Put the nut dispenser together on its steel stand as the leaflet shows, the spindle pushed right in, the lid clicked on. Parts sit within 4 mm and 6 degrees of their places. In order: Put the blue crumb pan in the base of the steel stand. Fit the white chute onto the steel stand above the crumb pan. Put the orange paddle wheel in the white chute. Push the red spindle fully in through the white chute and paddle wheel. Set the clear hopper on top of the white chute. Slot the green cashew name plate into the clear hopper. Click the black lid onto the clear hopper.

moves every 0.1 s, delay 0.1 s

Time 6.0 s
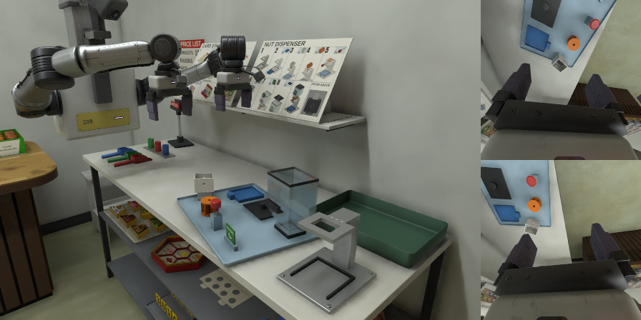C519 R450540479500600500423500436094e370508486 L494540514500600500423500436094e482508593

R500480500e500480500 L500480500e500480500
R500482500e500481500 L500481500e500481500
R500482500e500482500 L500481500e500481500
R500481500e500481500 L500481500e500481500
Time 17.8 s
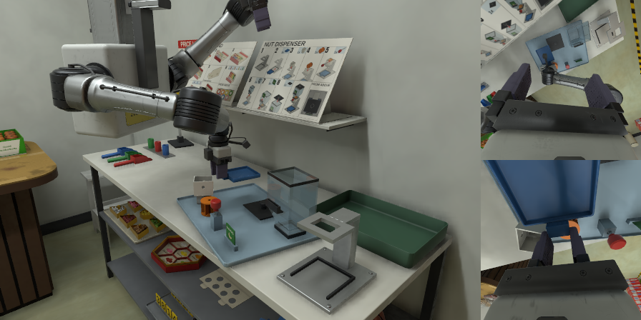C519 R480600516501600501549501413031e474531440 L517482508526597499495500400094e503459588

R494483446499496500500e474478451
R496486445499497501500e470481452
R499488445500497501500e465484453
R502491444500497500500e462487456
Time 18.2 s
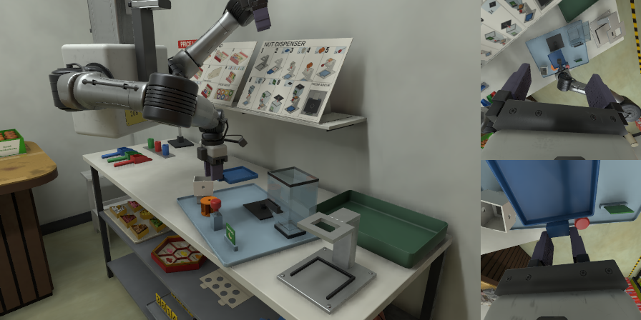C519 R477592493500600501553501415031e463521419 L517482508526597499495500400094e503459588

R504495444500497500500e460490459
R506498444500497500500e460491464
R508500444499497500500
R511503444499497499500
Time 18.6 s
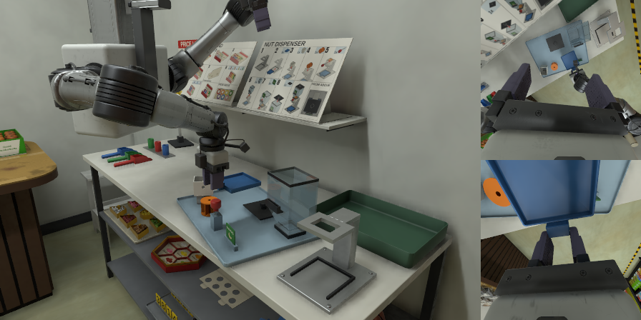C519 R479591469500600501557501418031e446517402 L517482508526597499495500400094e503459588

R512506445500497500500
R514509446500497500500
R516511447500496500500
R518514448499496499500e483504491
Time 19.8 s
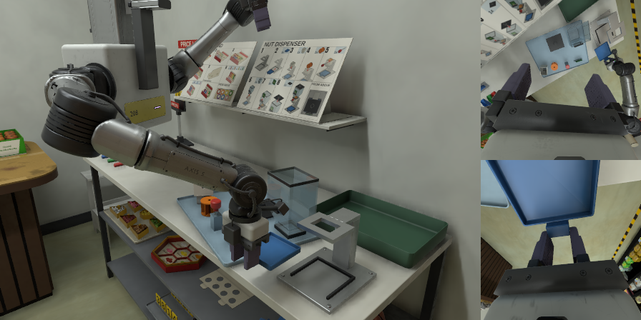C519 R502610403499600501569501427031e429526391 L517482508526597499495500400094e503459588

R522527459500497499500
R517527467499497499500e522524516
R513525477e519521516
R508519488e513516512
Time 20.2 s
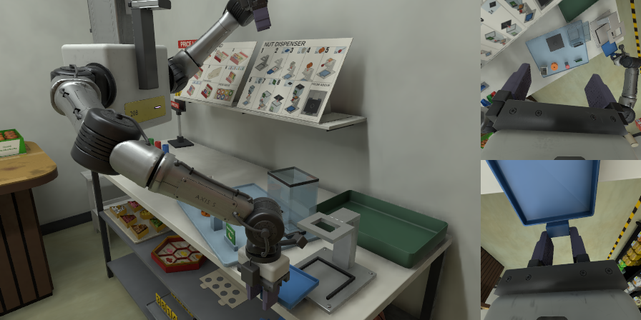C519 R510621387500600501572501430031e437536397 L517482508526597499495500400094e503459588

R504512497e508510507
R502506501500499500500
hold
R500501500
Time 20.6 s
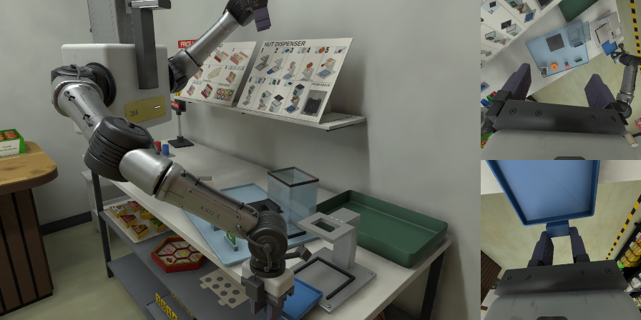C519 R511626385500600501572500431031e441541400 L517482508526597499495500400094e503458588

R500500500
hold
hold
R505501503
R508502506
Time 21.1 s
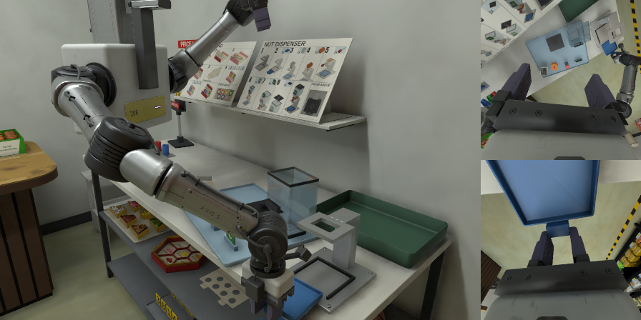C519 R511626385500600501572500431031e441541400 L517482508526597499495500400094e503459588

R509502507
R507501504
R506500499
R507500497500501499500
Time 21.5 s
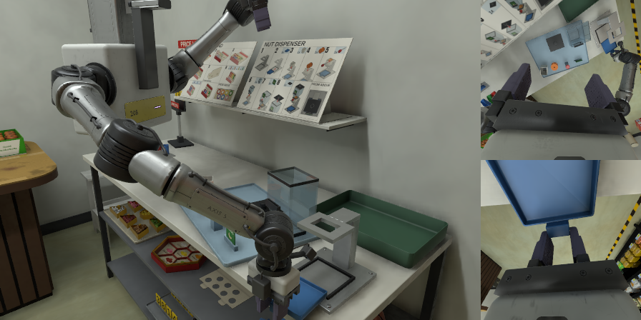C519 R515627387500600501572500431031e444543403 L517482508526597499495500400094e503458588

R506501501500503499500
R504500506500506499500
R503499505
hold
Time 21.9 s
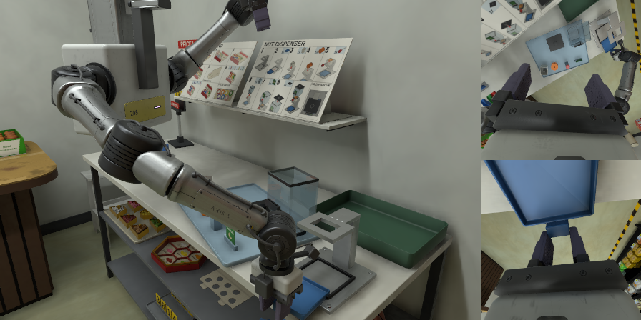C519 R516627389500600501570500429031e445544405 L517482508526597499495500400094e503458588

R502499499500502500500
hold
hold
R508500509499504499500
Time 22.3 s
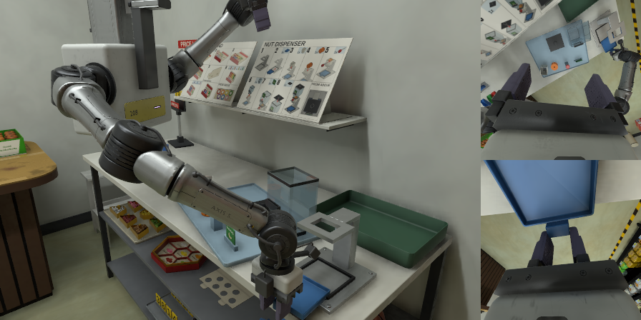C519 R516627389500600501570501428031e446544405 L516482508526597499495500400094e503458588

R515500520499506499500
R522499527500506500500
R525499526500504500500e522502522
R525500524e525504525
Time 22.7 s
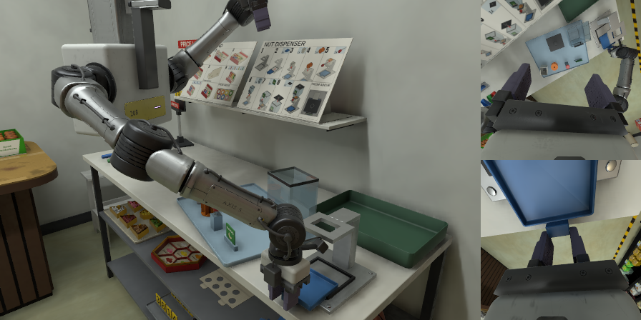C519 R523627397500600501565500424031e449544408 L517482508526597499495500400094e503458588

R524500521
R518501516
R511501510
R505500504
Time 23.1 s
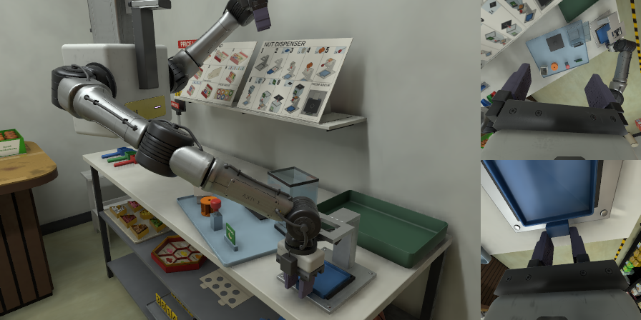C519 R532627405501600500564500423031e458546419 L517482508526597499495500400094e503458588

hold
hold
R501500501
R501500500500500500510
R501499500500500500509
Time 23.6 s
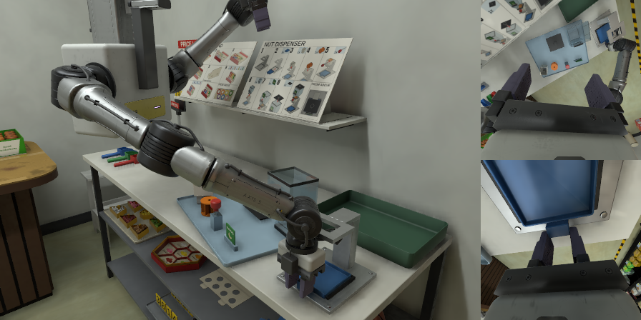C519 R532627405500600500564500423031e459547420 L517482508526597499495500400094e503458588

hold
hold
hold
hold
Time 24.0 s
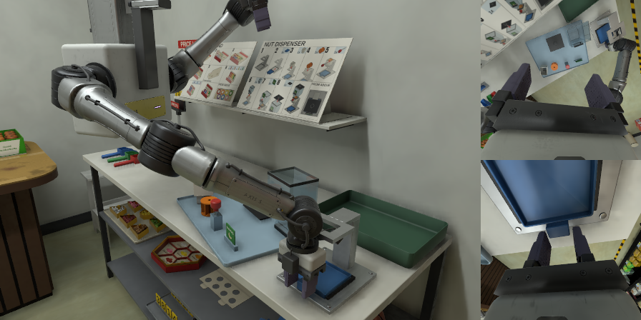C519 R532627406500600500564500423040e459547420 L517482508526597499495500400094e503458588

R498500499
R496498498
R493494496
R485489494500499500500
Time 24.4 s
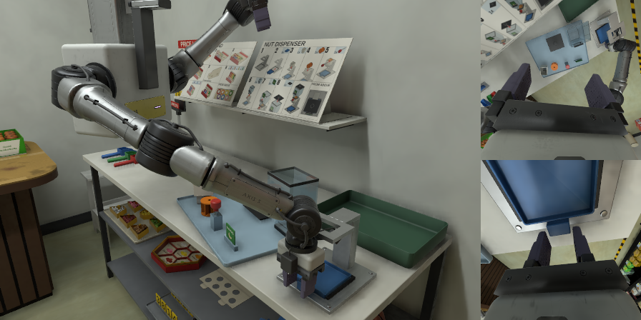C519 R531626405501600500564500423040e458546419 L517482508526597499495500400094e503458588

R477485496501498500500
R471481507501496500500
R469480520500494500540e473471469
R469480533500492500540e479472476
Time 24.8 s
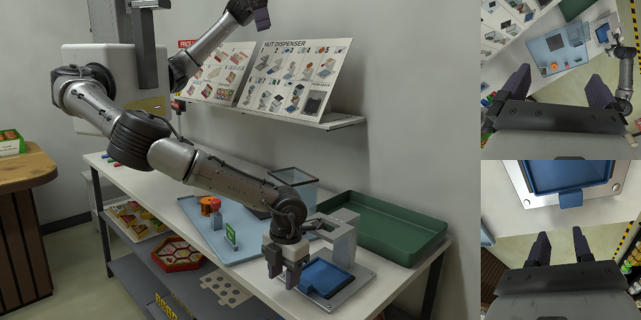C519 R521619406501600501567500426040e449538406 L517482508526597499495500400094e503458588

R470481540500491500540e482476482
R471483545501490501540e487482488
R473484546501490501537e492483493
R475485548500490501500
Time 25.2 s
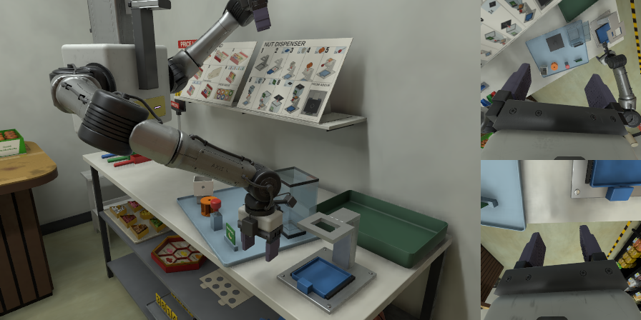C519 R508612423501600501577500436065e441528398 L517482508526597499495500400094e503459588

R475486548500490500500
R476488549500490500500
R477489549500490501500
R478489551500490501500e514491509
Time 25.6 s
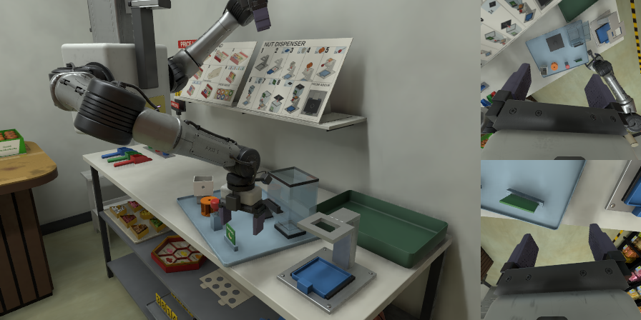C519 R498606443501600500585499447088e440523397 L517482508526597499495500400094e503458588

R479490551501490500500e517492512
R479492551501490500500
R480494551500490500500
R480495552500490501500
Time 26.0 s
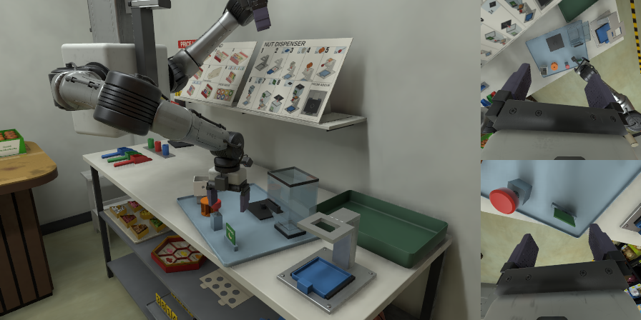C519 R489602465501600501592499460088e447520402 L517482508526597499495500400094e503458588

R481495552500490501500
R481497552500490500500
R482498553500490500500e530502535
R483499553501490500500
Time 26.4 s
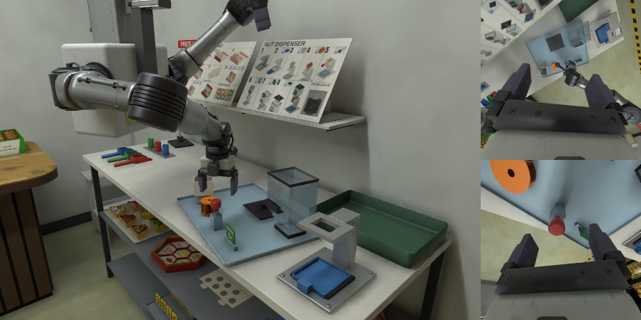C519 R481600487501600500597499474088e458521413 L517482508526597499495500400094e503458588

R484499552500490500500
R483501552500490500500
R483502553500490500500
R484503553500490501500
